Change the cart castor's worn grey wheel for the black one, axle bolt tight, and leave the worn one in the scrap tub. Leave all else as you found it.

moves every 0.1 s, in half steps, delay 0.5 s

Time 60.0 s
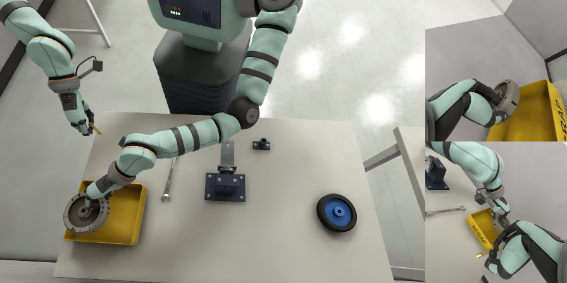C564 R419633326500600500510500401003t515527590i516548592m506538553e374552398 L427650281472594480576534555011t512473604i518450605m503449606e524628334

L505494502
R505496502
hold
hold
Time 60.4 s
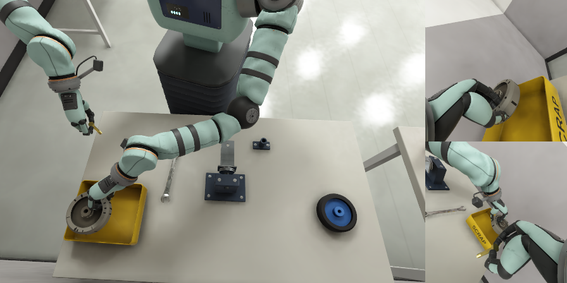C564 R419633326500600500510500401003t515527590i516548592m506538553e374552398 L427654281472594479575535556011t512473604i518450605m503449606e524628334

hold
L504522498
L505550496
L503554497t504475490i498517492m501511495
L503544501
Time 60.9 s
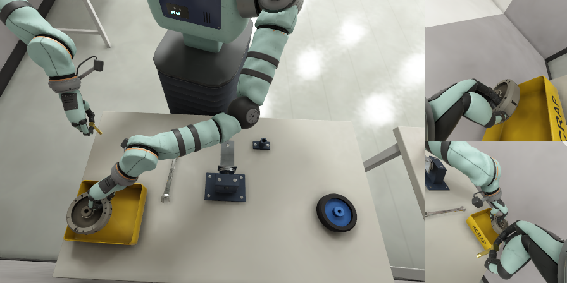C564 R420633326500600500510500401003t515527590i516548592m506538553e374552398 L428653281472594479575535556011t512473604i518450605m503449606e524628334

R503496501 L503532503
L503524503
L503516503
L503510503
